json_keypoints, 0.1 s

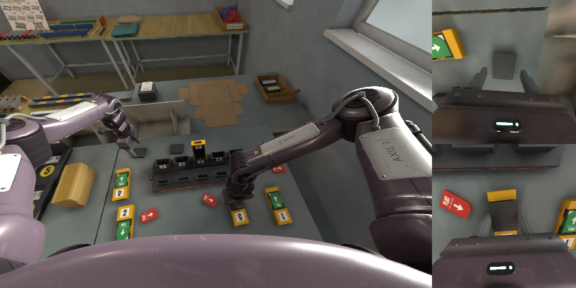R 320 -80 884, 6 -3 -100, 22 -98 4, 57. L 573 410 900, 0 0 -100, 100 3 0, 74. Base. Head 0 54. Camera 130 4 1553, 58 0 -81, 0 -100 0
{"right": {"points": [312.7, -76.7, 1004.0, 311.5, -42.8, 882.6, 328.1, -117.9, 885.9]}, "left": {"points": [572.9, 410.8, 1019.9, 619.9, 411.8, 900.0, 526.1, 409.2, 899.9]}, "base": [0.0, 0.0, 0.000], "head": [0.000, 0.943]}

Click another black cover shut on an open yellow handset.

{"right": {"points": [313.3, -84.7, 1000.8, 313.0, -49.8, 881.1, 327.6, -115.5, 880.9]}, "left": {"points": [573.1, 409.2, 1020.3, 620.2, 410.3, 900.4, 526.4, 407.7, 900.3]}, "base": [0.1, 0.0, 0.000]}
